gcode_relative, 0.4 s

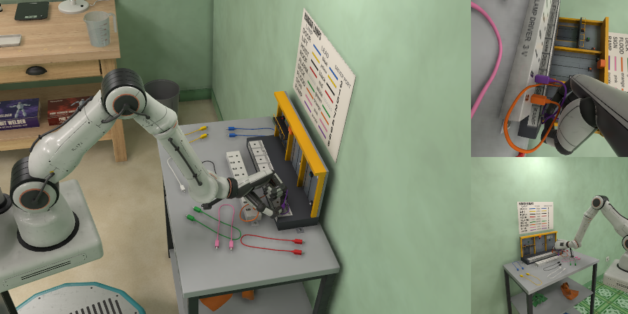R 759 -171 860, 57 -66 -49, 80 58 15, 0, tips 23 52 155, 28 78 158, 9 64 89, -15 62 79, -31 59 72. Base. Camera 66 -1074 2033, 37 66 -65, 89 -45 4

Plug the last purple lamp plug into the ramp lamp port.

G91 G1 X-0.9 Y0.0 Z-4.2 A0.2 B-1.6 C-0.5 S0.2
M100 (thumb) 0.5 5.8 -4.5
M100 (index) 0.6 -5.8 -4.5
